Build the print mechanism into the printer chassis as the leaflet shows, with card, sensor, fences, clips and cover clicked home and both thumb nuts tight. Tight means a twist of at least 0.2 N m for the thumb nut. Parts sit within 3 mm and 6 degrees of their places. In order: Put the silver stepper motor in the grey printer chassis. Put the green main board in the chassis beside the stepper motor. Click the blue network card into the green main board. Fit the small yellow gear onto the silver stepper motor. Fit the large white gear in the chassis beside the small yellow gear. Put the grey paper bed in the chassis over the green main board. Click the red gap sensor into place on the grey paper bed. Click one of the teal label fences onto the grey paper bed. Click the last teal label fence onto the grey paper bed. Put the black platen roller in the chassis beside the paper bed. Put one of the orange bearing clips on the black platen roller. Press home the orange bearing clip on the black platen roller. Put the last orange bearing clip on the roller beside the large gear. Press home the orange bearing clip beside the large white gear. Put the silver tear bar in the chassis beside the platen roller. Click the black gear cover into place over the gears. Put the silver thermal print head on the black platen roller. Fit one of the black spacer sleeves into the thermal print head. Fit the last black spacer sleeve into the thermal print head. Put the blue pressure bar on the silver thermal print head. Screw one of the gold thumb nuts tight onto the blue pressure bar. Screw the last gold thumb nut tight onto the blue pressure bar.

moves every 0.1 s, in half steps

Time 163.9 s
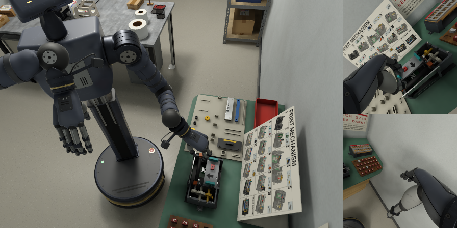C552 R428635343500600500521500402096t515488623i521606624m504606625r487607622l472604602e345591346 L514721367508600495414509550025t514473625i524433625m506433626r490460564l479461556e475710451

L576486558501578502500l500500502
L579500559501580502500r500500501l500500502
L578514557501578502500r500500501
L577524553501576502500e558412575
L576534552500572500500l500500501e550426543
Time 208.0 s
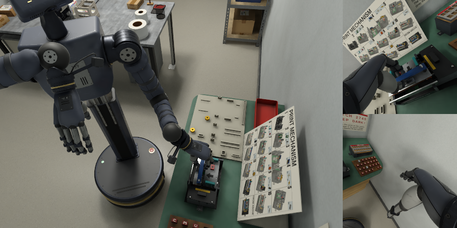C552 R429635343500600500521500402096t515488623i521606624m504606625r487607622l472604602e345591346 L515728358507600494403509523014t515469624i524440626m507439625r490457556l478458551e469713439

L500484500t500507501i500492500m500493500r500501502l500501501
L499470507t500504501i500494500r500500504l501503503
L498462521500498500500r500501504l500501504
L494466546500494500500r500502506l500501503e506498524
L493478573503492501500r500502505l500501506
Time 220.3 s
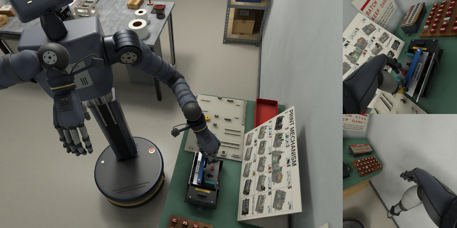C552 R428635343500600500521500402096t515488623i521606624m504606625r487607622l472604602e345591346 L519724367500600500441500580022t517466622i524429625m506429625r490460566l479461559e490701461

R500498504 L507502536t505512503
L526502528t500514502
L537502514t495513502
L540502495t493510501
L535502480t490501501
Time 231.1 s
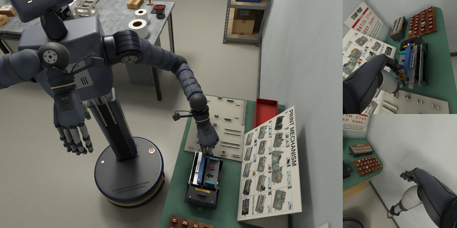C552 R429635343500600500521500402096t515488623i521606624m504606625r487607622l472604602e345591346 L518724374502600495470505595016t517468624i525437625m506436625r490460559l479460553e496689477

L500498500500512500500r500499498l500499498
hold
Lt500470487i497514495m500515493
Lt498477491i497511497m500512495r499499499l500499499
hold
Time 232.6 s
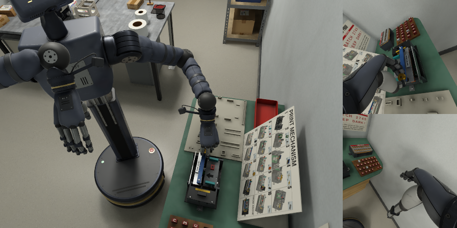C552 R429635343500600500521500402096t515488623i521606624m504606625r487607622l472604602e345591346 L518724374500600496500504600016t516468624i524438625m505436625r490457556l478458551e502682477

Lt501474490i498512496m500513495
Lt500491498i499504499m500505499
Lt500501500i500499500m500499500
Lt500502500i500498500m500498500
Lt500502500i500497500m500496500
Lt500503500i500496500m500496500
L500498500500496500500t499507500i499493500m500495500r500500503l500501504
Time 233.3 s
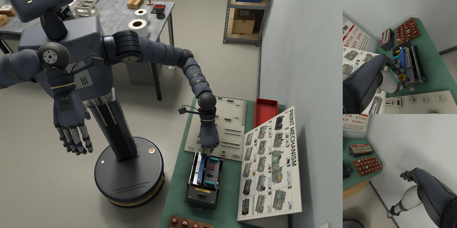C552 R429635343500600500521500402096t515488623i521606624m504606625r487607622l472604602e345591346 L519724374500600495500505600024t516472625i524434625m505432625r490457556l478458551e502682477

L498500501500472500500i499495500m501497500r500501504l500501503
L498500501500450500500t499504500r500502507l501502506
L498498501500462500500t500501500r500501504l500500503
Lt500499500r500499504l500500503
Lr500500502l500500502
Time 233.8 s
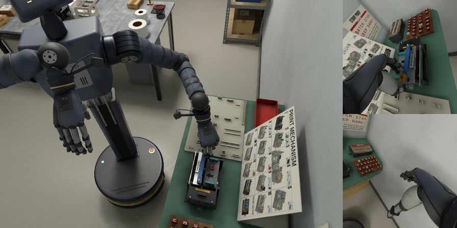C552 R428635343500600500521500402096t515488623i521606624m504606625r487607622l472604602e345591346 L518724374501600495474505597034t515478625i523429625m506429625r490459563l478460557e497688477

Lr500500502
hold
Lr500500501l501500501
L498500501r500501501
L498502501
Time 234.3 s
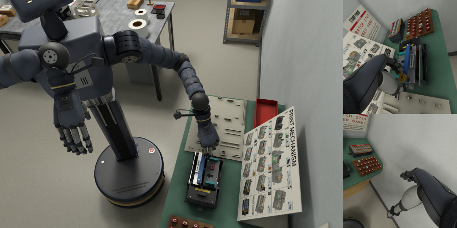C552 R429635343500600500521500402096t515488623i521606624m504606625r487607622l472604602e345591346 L519724374501600496475505597033t515477625i523429625m506429625r490459565l479460559e497688477

Lr500501501l500501501
hold
hold
L500500500500524500500t500494500i500505500m500505500
L500500500500544500500
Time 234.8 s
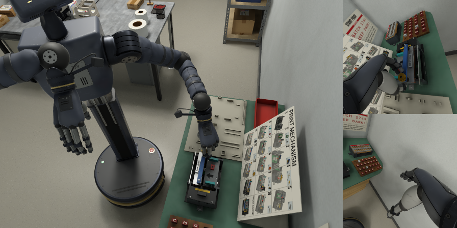C552 R428635343500600500521500402096t515488623i521606624m504606625r487607622l472604602e345591346 L518724374501600496486504599028t515475625i523431625m506431625r490460566l478461560e499686478

L502500499500530500500m500505500
L502500499498510501500t500495500i500505500m500505500
Lt500495500i500505500m500505500
Lt499500500m500503500
Lt501487496i499505498m500506497r500500499l501499499
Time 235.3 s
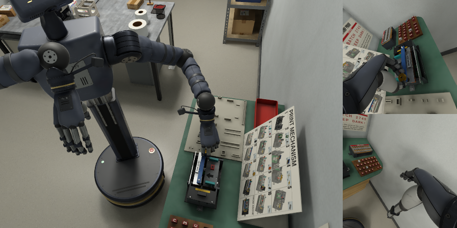C552 R429635343500600500521500402096t515488623i521606624m504606625r487607622l472604602e345591346 L519724374500600495495505600021t515472625i524436626m506435626r490460566l478461560e502682478

L500500500500504500500t502473490i498511496m499512494r500500497l501500497
L500500500500520500500t504463483i498517493m499517491
L500498500500538500500t504465484r500500497l501500497
L502498499500546500500t502468487i498515495m500516493r500500497l501499497
L502498499500548500500t501471488i497514495
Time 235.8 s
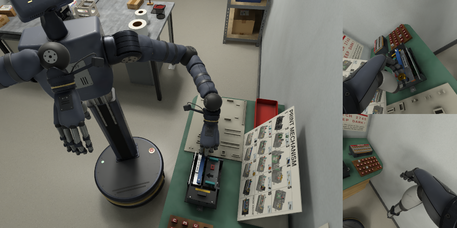C552 R429635343500600500521500402096t515488623i521606624m504606625r487607622l472604602e345591346 L519724374499600495523505597016t518468624i524437625m506437625r490460561l479460555e507677476

L502498499500548500500t499476491i497511497m500513495r500500497l500500498
L502498499500548500500t499472489i498513496m499515494r500499497l500500498
L502498499500548500500t498474489i498513496m499514494l500500498
L499498498500548500500t498475490i498513495m500513494r500499497l500499498
L499498498500548500500t498476491m500512495r500499498
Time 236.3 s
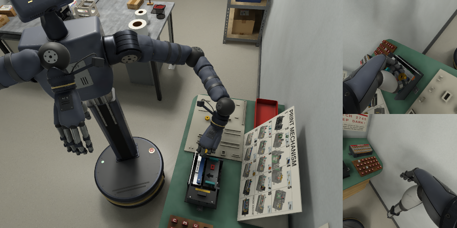C552 R429635343500600500521500402096t515488623i521606624m504606625r487607622l472604602e345591346 L519724374497600496564505577016t518469624i524437625m506437625r490459558l479460552e514673468

L500498500500546500500t497475490l500499499
L500498500500528500500
L498498501500510500500t497472489i498515495m500513494r500499499l500499499
L498498501t498469486i497516494m500514493
Lt498466484i497518493m500516492r499499499
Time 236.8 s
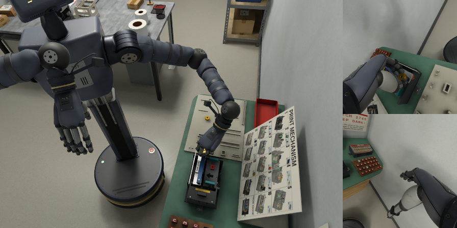C552 R429635343500600500521500402096t515488623i521606624m504606625r487607622l472604602e345591346 L519724374496600497576505565016t518468624i524437625m505438625r490458556l478459551e517672462

Lr499499499
hold
hold
L497496499
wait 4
Lt497467484
hold
hold
hold
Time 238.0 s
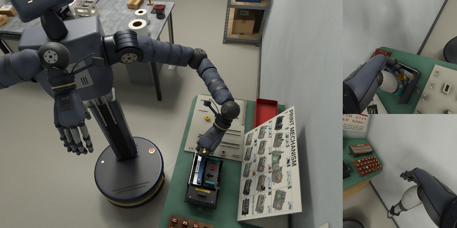C552 R429635343500600500521500402096t515488623i521606624m504606625r487607622l472604602e345591346 L519724374496600497576505565016t517468624i524437625m505438625r490457556l478458551e517672462

hold
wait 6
Lt497467484
hold
L499496498500508500500
L499496498500526500500
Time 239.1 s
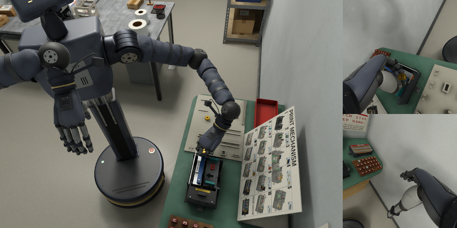C552 R429635343500600500521500402096t515488623i521606624m504606625r487607622l472604602e345591346 L519724374496600497577505563016t515468624i524437625m505438625r490457556l478458551e517671462

L499496498500542500500
L498496496500550500500
L498496496498546501500
L499496498498526501500
hold
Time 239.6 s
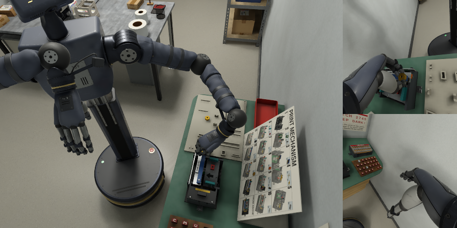C552 R429635343500600500521500402096t515488623i521606624m504606625r487607622l472604602e345591346 L519724374495600498594505532016t515468624i524437625m505438625r490457556l478458551e520671452

hold
L497496499500522500500
L499498498500544500500
L498498496500552500500
L497496497499550498500
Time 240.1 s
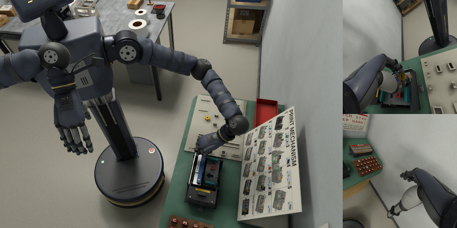C552 R429635343500600500521500402096t515488623i521606624m504606625r487607622l472604602e345591346 L519724374495600500600505503016t516468624i524436625m505438625r490457556l478458551e520672444

L497496499500532500500t497467485i497519493m501516492
hold
hold
hold
L498498501500522500500e503494481
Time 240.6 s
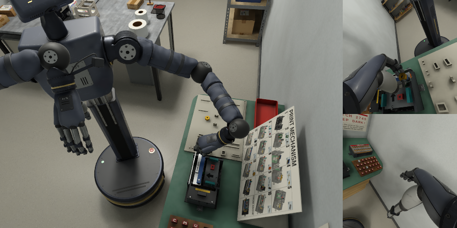C552 R429635343500600500521500402096t515488623i521606624m504606625r487607622l472604602e345591346 L519724373495600500600505494016t516468624i524436625m506438625r490457556l478458551e520672440

L498498501500544500500m500515493e506484464
L497496499502552499500e508478459
L498496501502550499500e508478464
L499498503500532500500
Lt505470487i497521492m498513493
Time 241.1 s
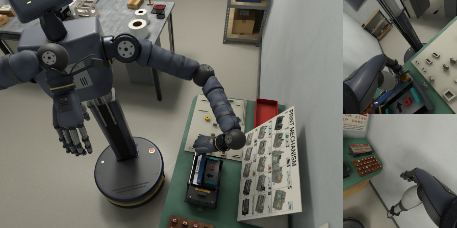C552 R428635343500600500521500402096t515488623i521606624m504606625r487607622l472604602e345591346 L518724373495600502590506457000t507448616i523438625m508443624r490457556l478458551e521669432

Lt511487494i498518493m498513493
L511498500i498516494m498514493
Lt510491496i499510497m498513494
L508506494t509490495m497514493
Lt508489495i498511496m497515493
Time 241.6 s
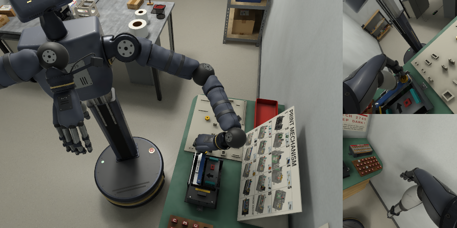C552 R428635343500600500521500402096t515488623i521606624m504606625r487607622l472604602e345591346 L518723374495600503590506456000t510446616i524444624m506441625r490457556l478458551e521668432

Lt508488494i497512495m499516492r500499500
hold
hold
Lt507495498i499508497m499513494r500499498l500499499
Lt506503501i500504498m499508496l500499498
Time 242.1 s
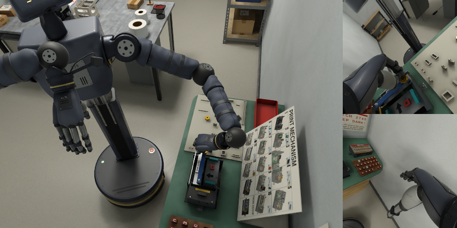C552 R428635344500600500521500402096t515488623i521606624m504606625r487607622l472604602e345591346 L518723374495600503590506456000t511446617i523445624m507441625r490457556l478458551e521668432

Lt505511504i501500500m499504498r500499498
Lt504517506i500497501m499500500
Lt502514505r500501502l501501502
Lt501504502i499500500m500503499r500502504l501502504
L504506498t501499500i499503499m500506497r500502505l501502504
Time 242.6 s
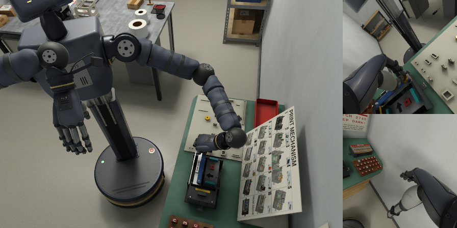C552 R428635344500600500521500402096t515488623i521606624m504606625r487607622l472604602e345591346 L519723374495600502590506456000t515455620i523443624m506440625r490458557l478459552e521668431

L504502498t501501502i500501500m500505498l501501503e503492503
L504496498t501500501i500502500e507484501
L504486498499498498500t501499500i500503499m500506497r500500499l500499500e508482503
L504480498t501501500i499502499m500505497r500499498l500499498e506484504
Lt500501501i500501500m500504499
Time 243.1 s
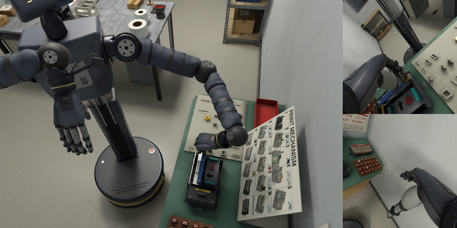C552 R429635343500600500521500402096t515488623i521606624m504606625r487607622l472604602e345591346 L519720373496600502590505457000t516455621i523445624m506445623r490458558l478459553e523665432

Lt500502501m500500501r500499498
L498500501t499504503i501501501m500501502r500502509l501502508
Li500502501m500502502
Lt500501502i500503501m500503501
Lt500513501i500490500m500489500r500500502l500500502
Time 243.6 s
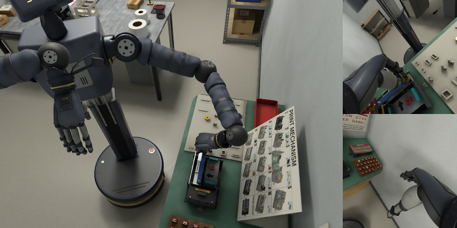C552 R429635343500600500521500402096t515488623i521606624m504606625r487607622l472604602e345591346 L519720373496600502590505457000t515459624i524446626m506447626r490460566l479461560e523664432

Lt500518500i500484500m500482500
Li500484500e504490500
hold
L500500500500476500500
L501502502500432500500e515468553
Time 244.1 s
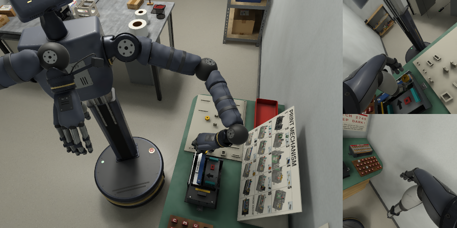C552 R429635343500600500521500402096t515488623i521606624m504606625r487607622l472604602e345591346 L519720373495600502595505470033t515477624i524429626m506429626r490460566l479461560e524663434

L502500504500402500500
L501498506498392501500
L500498504498394501500
L497496499498398501500
L496496495498398501500
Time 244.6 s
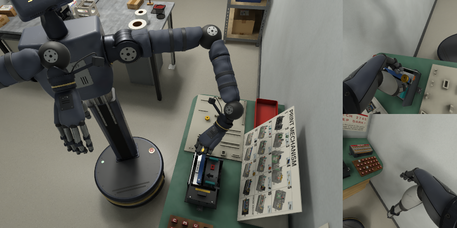C552 R429635344500600500521500402096t515488623i521606624m504606625r487607622l472604602e345591346 L519720374496600497579505562033t515477624i524429626m506429626r490460566l479461560e528638453

L497500499500396500500e493376510
L502502504499400498500e488422518
L502500504497416499500
L500500504498432501500
L498500501500440500500
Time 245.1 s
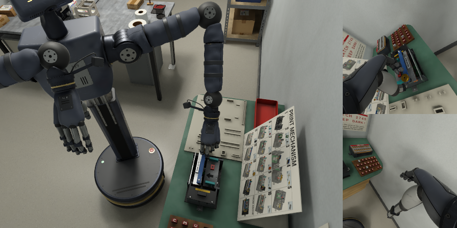C552 R429635344500600500521500402096t515488623i521606624m504606625r487607622l472604602e345591346 L519720375499600495511505599033t515477624i524429626m506429626r490460566l479461560e526615453

L496498495500442500500e490440430
L496498495500442500500
L497500499499440498500e486460414
L499502503499444498500e477460394
L498512501499468498500e483482413
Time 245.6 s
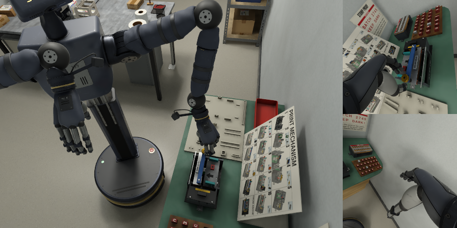C552 R429635343500600500521500402096t515488623i521606624m504606625r487607622l472604602e345591346 L519720374502600496462505592033t515477624i524429626m506429626r490460566l479461560e522601430

L499520498500490500500e496506456
L502518499e501512482
L501512502e501508487
hold
L500500500
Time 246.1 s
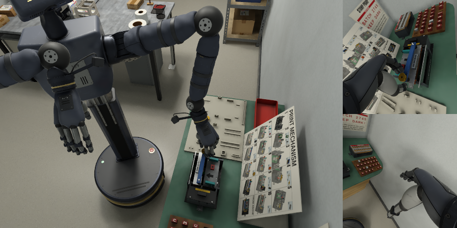C552 R429635343500600500521500402096t515488623i521606624m504606625r487607622l472604602e345591346 L519724374502600496458505591033t515477624i524429626m506429626r490460566l479461560e522603423

hold
hold
L500500500
hold
L501500502
L501502502
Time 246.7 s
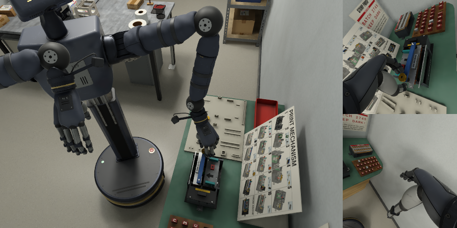C552 R429635343500600500521500402096t515488623i521606624m504606625r487607622l472604602e345591346 L519724374502600496458505591033t515477624i524429626m506429626r490460566l479461560e522603423

hold
L500500500
hold
Lt500499501i500502500m500501500
L500498500500492500500t500495501i500506500m500506500e491494480
L500498500500478500500t500495500e470482428
